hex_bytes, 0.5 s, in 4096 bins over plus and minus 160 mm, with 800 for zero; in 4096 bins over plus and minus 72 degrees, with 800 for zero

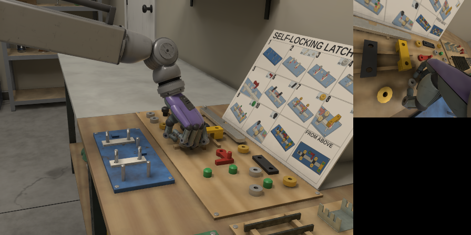R 23 374 790, -24 97 3, 87 22 -44, 15, tips 17 24 104, 17 71 105, 6 36 87, -9 31 79, -18 32 70. Base. Camera 376, 1 35 94, 100 -3 0

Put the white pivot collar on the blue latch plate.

80080480F800800800F798018317F88097BB7F98008008008007FF7F3800800800800800800
